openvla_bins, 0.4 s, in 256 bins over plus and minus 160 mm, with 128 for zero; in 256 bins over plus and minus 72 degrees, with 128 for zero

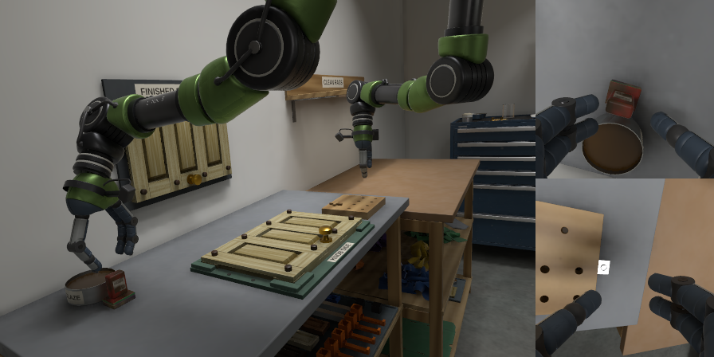R 313 -33 1161, 19 84 50, 28 -54 80, 42, tips 0 -30 145, 12 29 146, -12 29 147. L -282 136 644, 14 96 25, -41 29 -86, 46, tips 0 32 145, 12 -31 146, -12 -31 146. Base. Camera 320, -9 -98 -19

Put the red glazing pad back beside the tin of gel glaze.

128 128 128 128 128 128 84 128 128 128 128 128 128 128 128 128 179 101 86 128 128 128 93 128 128 128 128 128 128 128 128 128 128 128 128
